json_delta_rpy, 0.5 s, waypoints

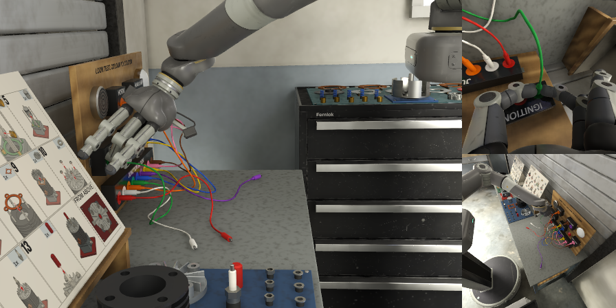R 730 213 146, 49 41 -77, -18 91 37, 3, tips 0 -15 157, 30 108 171, 0 11 159, -30 97 176. Base. Camera 275 1131 411, 22 -94 -24, -97 -22 -3

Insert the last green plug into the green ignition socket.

{"arm": {"position": {"x": -1.9, "y": -0.4, "z": 4.0}, "rotation": {"roll": 0.1, "pitch": 0.0, "yaw": 0.1}, "grip": 0.00, "thumb": {"thumb_x": 0.0, "thumb_y": 21.6, "thumb_z": -15.0}, "index": {"index_x": 0.0, "index_y": 0.4, "index_z": -0.1}, "middle": {"middle_x": 0.0, "middle_y": -33.0, "middle_z": -25.7}, "ring": {"ring_x": 0.0, "ring_y": -1.6, "ring_z": 0.1}}, "base": {"forward": -0.1, "left": 0.0, "turn_left": 0.0}}
